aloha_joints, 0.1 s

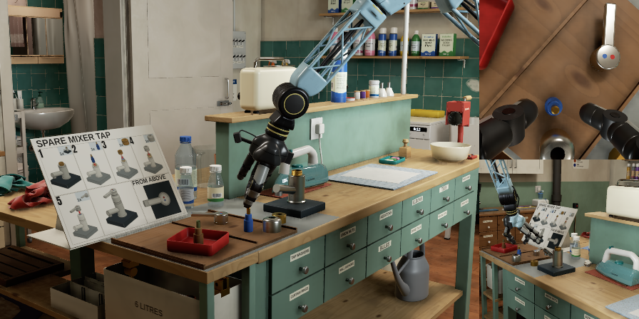R joints -44 44 -1 95 -12 19 101, 669 540 107, 33 19 -92, 66 -75 8, 42, tips 0 -34 176, 30 122 160, 0 31 178, -30 125 157. Torso joints 570. Camera -391 1740 482, 66 -73 -17, -74 -67 0
[-0.771, 0.760, -0.024, 1.666, -0.207, 0.338, 1.770, 0.27, 0.000, -0.034, 0.176, 0.030, 0.122, 0.160, 0.000, 0.031, 0.178, -0.030, 0.125, 0.157, 0.570]

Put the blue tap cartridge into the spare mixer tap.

[-0.772, 0.765, -0.026, 1.665, -0.207, 0.335, 1.770, 0.27, 0.000, -0.034, 0.175, 0.030, 0.125, 0.156, 0.000, 0.031, 0.178, -0.030, 0.124, 0.158, 0.570]
